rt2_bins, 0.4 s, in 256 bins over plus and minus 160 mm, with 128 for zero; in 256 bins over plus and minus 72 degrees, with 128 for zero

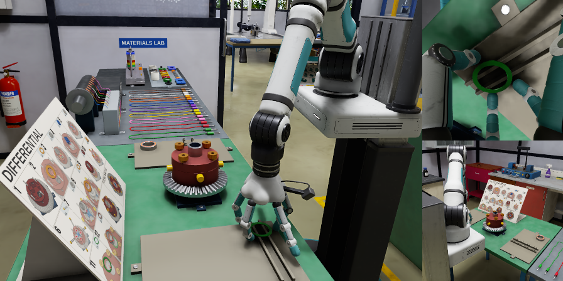R 382 410 17, 0 0 -100, 99 14 0, 62, tips 0 -39 147, 111 -36 131, 23 32 147, -23 31 147, -113 -37 129. Base. Camera 565 1079 513, -8 -92 -37, -100 8 2

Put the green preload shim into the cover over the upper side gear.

0 128 128 127 128 128 128 166 128 132 128 128 128 128 126 125 128 130 125 128 128 128 128 128 128 128
